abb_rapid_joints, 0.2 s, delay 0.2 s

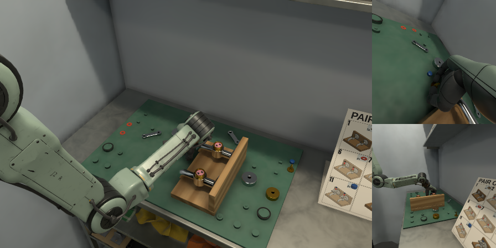R joints 4 10 88 31 -77 -56, 596 73 10, 0 0 -100, 64 77 1, 6, tips 22 37 129, 24 73 131, 8 52 81, -13 49 73. Torso joints 755. Base. Camera 7 -443 841, 56 49 -66, 64 -77 -3
MoveAbsJ [4.4,10.3,88.1,30.5,-76.7,-56.1], vmax, fine, tool0;
g_MoveTo 6.3;
Set_thumb [22.4,37.0,128.9];
Set_index [23.8,72.7,131.2];
Set_middle [8.2,52.0,80.6];
Set_ring [-13.3,48.7,72.5];
Set_torso [755.0];
Set_base [0.0,0.0,0.0];

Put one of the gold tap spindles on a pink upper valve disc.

MoveAbsJ [4.4,10.4,89.9,30.3,-78.2,-55.2], vmax, fine, tool0;
g_MoveTo 0.0;
Set_thumb [22.6,43.8,126.4];
Set_index [24.8,66.8,128.7];
Set_middle [8.1,53.1,76.7];
Set_ring [-13.4,50.5,68.0];
Set_base [0.2,0.0,0.0];
